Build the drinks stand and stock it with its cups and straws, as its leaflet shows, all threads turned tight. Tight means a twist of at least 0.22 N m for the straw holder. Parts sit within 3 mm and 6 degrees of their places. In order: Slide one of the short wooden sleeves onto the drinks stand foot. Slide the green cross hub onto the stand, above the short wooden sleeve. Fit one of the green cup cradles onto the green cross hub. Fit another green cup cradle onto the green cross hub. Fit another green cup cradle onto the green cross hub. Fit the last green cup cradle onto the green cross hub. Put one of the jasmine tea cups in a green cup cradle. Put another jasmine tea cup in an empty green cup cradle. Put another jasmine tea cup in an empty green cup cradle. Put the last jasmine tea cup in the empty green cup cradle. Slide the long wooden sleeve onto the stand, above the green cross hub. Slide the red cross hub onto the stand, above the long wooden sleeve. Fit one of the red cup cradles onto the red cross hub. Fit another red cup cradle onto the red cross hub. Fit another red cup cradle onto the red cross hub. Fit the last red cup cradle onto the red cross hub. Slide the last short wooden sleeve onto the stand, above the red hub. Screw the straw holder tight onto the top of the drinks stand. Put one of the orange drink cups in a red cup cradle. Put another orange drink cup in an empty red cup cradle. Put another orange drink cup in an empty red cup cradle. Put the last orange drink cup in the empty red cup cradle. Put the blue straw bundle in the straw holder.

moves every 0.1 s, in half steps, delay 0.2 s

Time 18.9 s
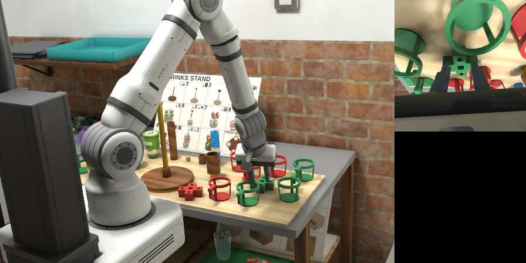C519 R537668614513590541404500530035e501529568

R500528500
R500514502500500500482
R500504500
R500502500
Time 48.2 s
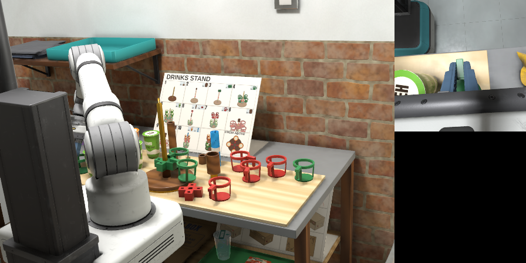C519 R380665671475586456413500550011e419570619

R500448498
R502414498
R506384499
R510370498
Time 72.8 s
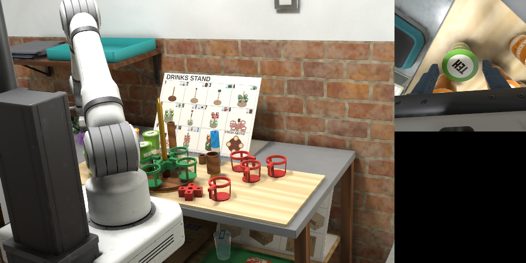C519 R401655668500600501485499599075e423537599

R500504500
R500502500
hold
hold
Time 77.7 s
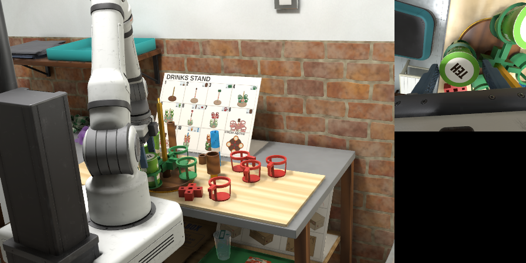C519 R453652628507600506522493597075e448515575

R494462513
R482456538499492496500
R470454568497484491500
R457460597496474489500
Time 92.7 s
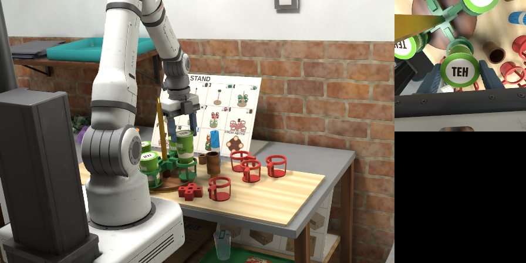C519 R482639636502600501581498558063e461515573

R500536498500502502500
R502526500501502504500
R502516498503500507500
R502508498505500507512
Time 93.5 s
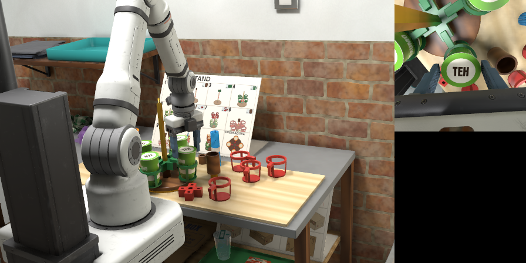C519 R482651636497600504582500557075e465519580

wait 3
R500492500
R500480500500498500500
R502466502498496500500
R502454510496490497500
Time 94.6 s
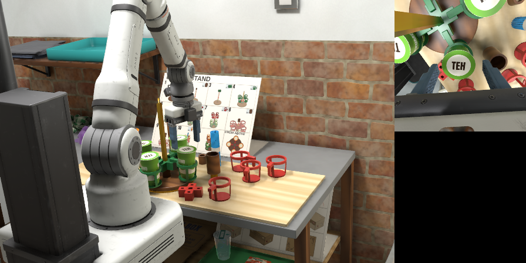C519 R483642638499600501577500564075e463517577

R511488617481420463500
R501492617486414457487
R483492615493412454500
R465494614499412455490
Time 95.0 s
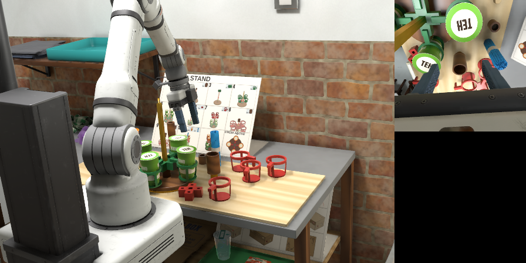C519 R487636659521597492538499592070e459525589

R442496615506418458500
R429500609510424463490
R434508587512438472500
R451514559511454479496
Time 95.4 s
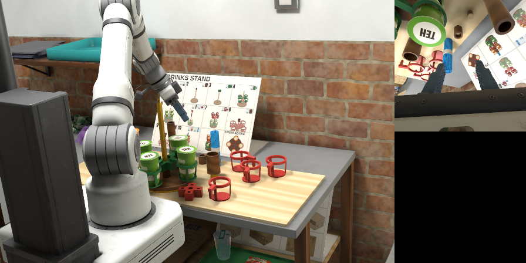C519 R480634682550586511479500598052e449532599

R473516530508472489500
R486514514505486495500
hold
hold
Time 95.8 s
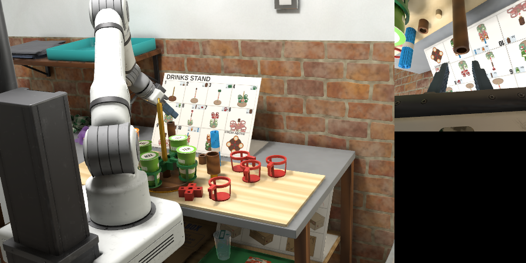C519 R470636696556576534447500585040e442535602

hold
hold
hold
R500510500
R500522500
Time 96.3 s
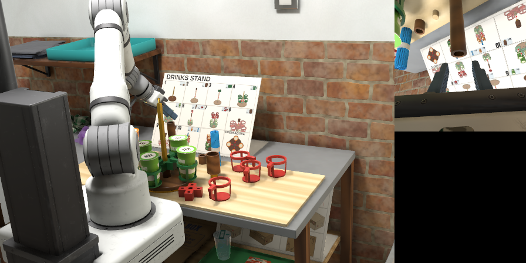C519 R470638696555575536446499584040e442536602

R500542500
R500554500
R500558498
R500554498
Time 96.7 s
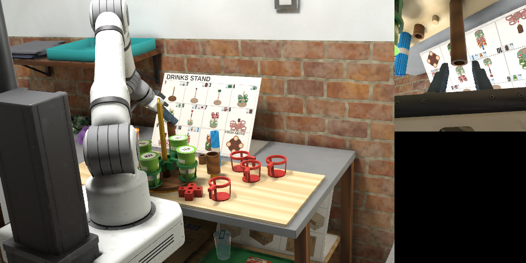C519 R470643696555575536446499584040e442538604

R500544500
R500536500
R500524500
R500512500500498500482
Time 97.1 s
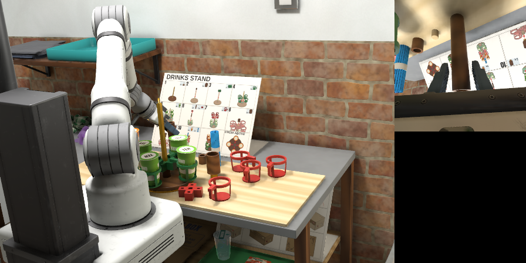C519 R470654696555575536446499584040e441544609

R500504500
hold
hold
hold
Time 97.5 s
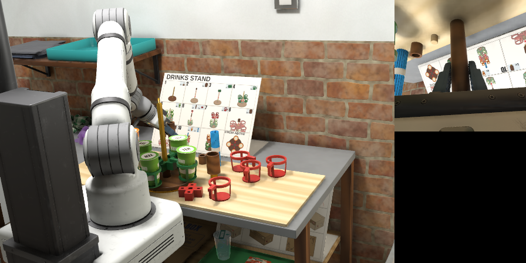C519 R470656696555575537445499584026e441546610

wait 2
R500494500
R500484500
R500470500
R500456498
R500422498
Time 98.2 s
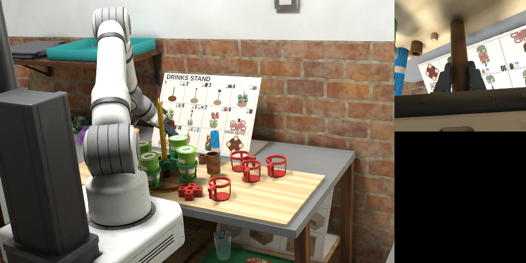C519 R470655696555575537445499584026e441545610

R499390496
R498368490
R495366481
R494370473
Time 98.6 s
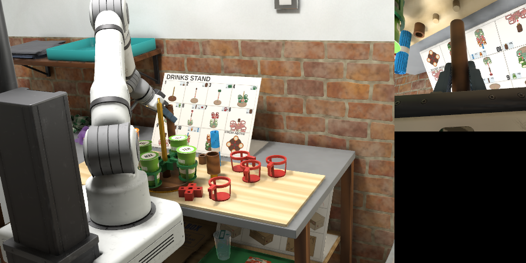C519 R470637695555575537445499584026e442537603

R491374462
R488382448
R486390433
R486402417500504500500
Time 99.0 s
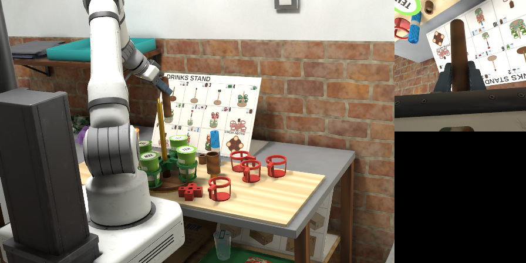C519 R468611689555575537445499584026e442523589

R488408407500510500500
R494414402500516500500
R500420403500522500500
R505442400500522500500
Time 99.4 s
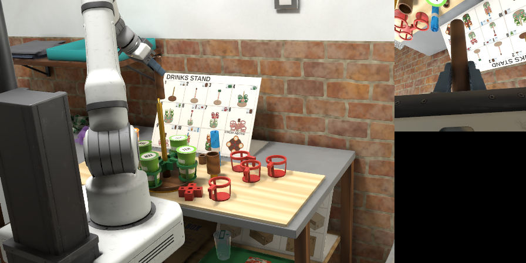C519 R465591672556575535448499586026e442512569

R507466400500516500500
R506494420498510500500
R503510450
R501518478
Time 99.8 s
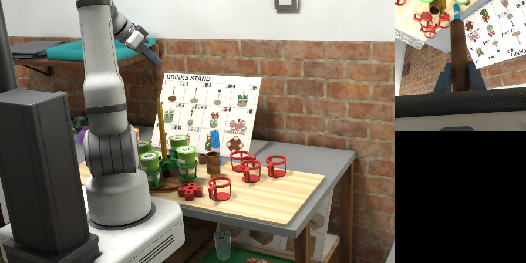C519 R466581652560575529459498591026e443506551

R499514492500500500500
hold
R500502500
hold
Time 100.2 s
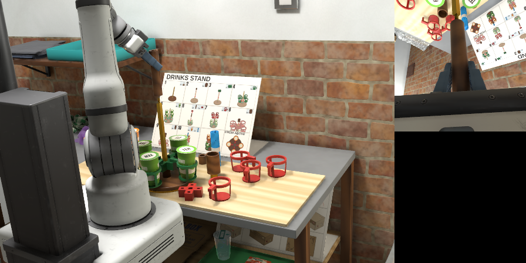C519 R466583647560575527460499592026e444505546

hold
R500504500
R500508500
R500516500
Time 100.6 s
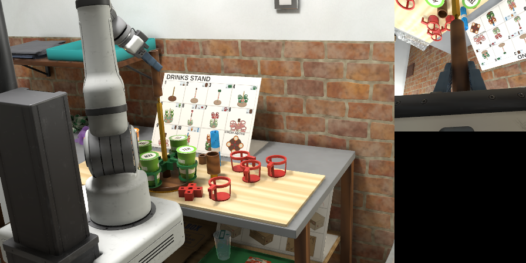C519 R466584647560575527460499592026e444505546

R500522500
R500528500500498500500
R500530500
R500528500
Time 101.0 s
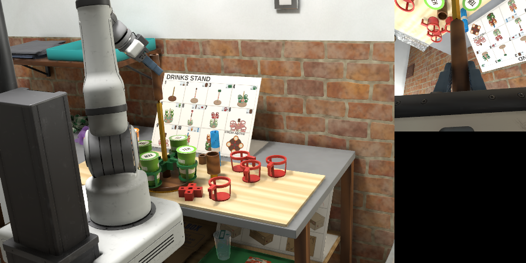C519 R466587647560575527460499592026e444505547

R500528500
R500532500
R500536500
R500542500
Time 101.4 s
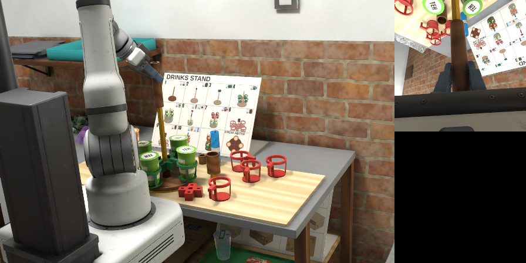C519 R466593647560575528459499591026e443506550

R500550500
R500560500
R500570500
R500580500
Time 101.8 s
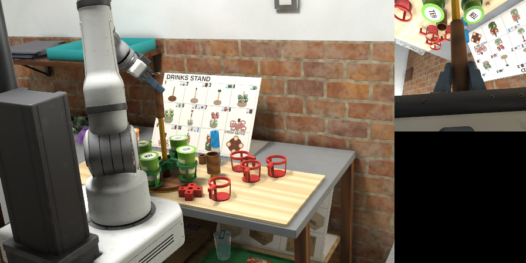C519 R466603647560575528459499591026e443507554

R500590498
R500588500
R500580500
R498568500
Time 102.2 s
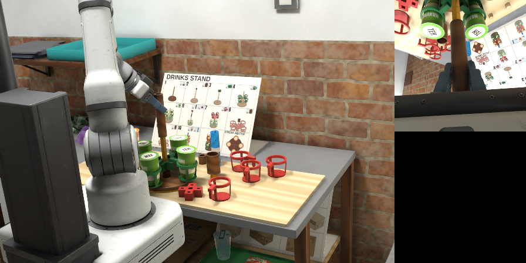C519 R467620647560575528459499591026e441510564

R500558498
R500546500
R500536500
R500524500
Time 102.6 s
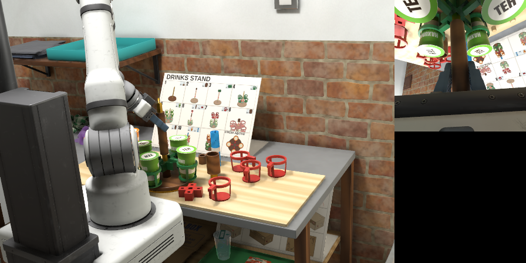C519 R466633647560575528459499591026e439515575

R500514500500500500513
hold
R500502500
hold
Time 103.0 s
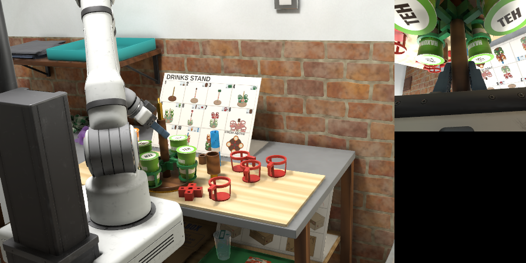C519 R467638647560575528460499591032e439517579

hold
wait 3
R494494497
R489486494
R479474491
